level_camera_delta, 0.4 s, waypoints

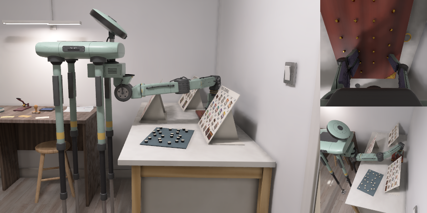R 393 426 1987, 0 100 0, 100 0 -1, 79. Base. Camera 462, 0 19 98, 100 -1 0

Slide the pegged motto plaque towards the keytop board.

R354502436500500500491 B500500500
